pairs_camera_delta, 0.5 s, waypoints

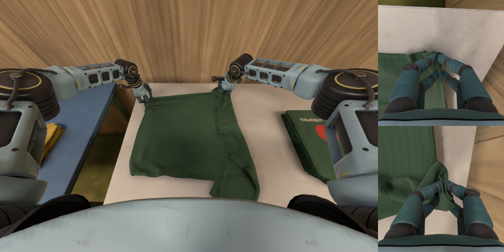R 187 -204 708, -8 13 99, 1 -99 14, 0, tips 18 0 130, 19 11 132, -19 8 132, -19 -7 132. L -234 -154 717, 10 34 94, 1 -94 34, 0, tips 19 0 129, 19 -12 133, -19 -7 132, -19 4 131. Base. Head 0 58. Camera 573, 0 -53 -85

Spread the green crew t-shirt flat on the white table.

R: position x=+3 y=-4 z=+20 rotation rx=+0.3 ry=+0.2 rz=+0.0 grip=+1 thumb thumb_x=+0 thumb_y=+28 thumb_z=-20 index index_x=+0 index_y=-45 index_z=-36 middle middle_x=+0 middle_y=-43 middle_z=-38 ring ring_x=+0 ring_y=+43 ring_z=-37 | L: position x=-2 y=+2 z=+14 rotation rx=+0.3 ry=-0.1 rz=+0.0 thumb thumb_x=-1 thumb_y=-27 thumb_z=-19 index index_x=+0 index_y=+47 index_z=-38 middle middle_x=+0 middle_y=+43 middle_z=-36 ring ring_x=+0 ring_y=-40 ring_z=-35 | base forward=+0 left=+0 turn_left=+0.0 | head pan=+0.0 tilt=-0.1
